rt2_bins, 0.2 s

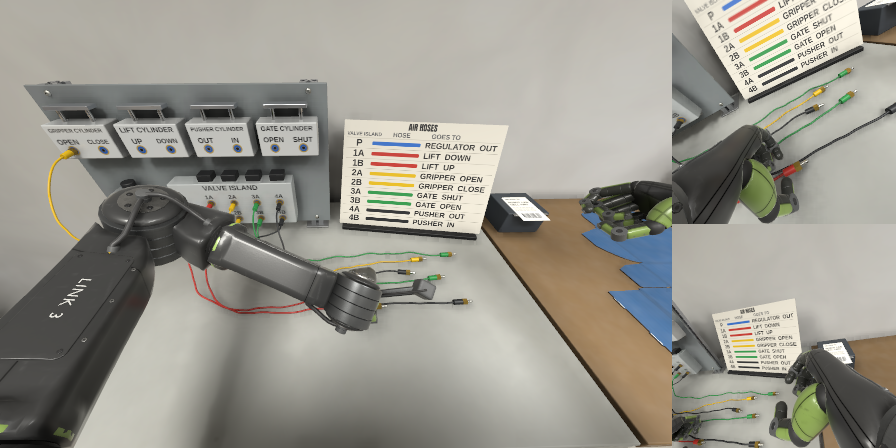R 412 -438 1086, 15 77 -62, 98 -18 1, 15, tips 17 25 106, 17 68 107, 6 43 74, -10 40 66, -21 39 59. L 392 -87 868, 0 -21 -98, -100 1 0, 15, tips 17 -26 106, 17 -68 108, 6 -43 74, -10 -40 66, -21 -39 59. Base. Camera 106 -5 1345, 76 -1 -65, -2 -100 0

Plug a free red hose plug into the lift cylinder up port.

0 128 128 128 128 128 128 214 128 128 128 128 128 128 128 128 128 128 128 128 128 128 128 130 127 125 128 127 129 215 128 128 128 128 128 128 128 128 128 128 128 128 128 128 128 128 128 128
